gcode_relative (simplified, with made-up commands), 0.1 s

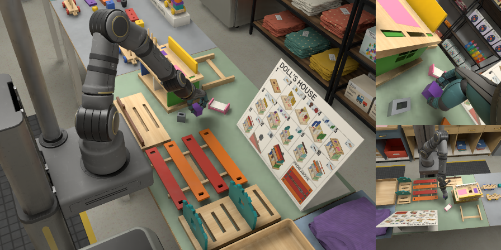R 455 159 62, 0 0 -100, 99 16 0, 22, tips 13 21 104, 20 56 105, 6 56 106. Base. Camera -86 -856 1103, 32 64 -70, 90 -44 0

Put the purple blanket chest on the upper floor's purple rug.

G91 G1 X0.9 Y2.1 Z2.8 A0.6 B-0.2 C0.1 S7.4
